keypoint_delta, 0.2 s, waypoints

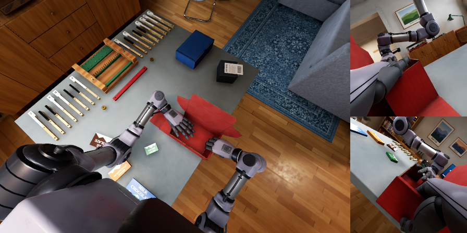R 198 739 58, -19 97 17, -85 -25 46, 18, tips 18 37 121, 23 71 125, 5 70 125, -13 68 121, -32 66 109. L 16 754 161, 26 85 -46, -69 50 53, 29, tips 56 -104 75, 30 -143 97, 5 -153 102, -20 -145 97, -44 -121 86. Base. Camera 1522, 0 95 32, 100 0 0

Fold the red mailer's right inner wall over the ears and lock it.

R499503499505501497497499502t500497500i500504500m500503500r500504500l499504500 L500505500498499494498498495t501500500i500500500m500500500r500500500l501499499 B499501500
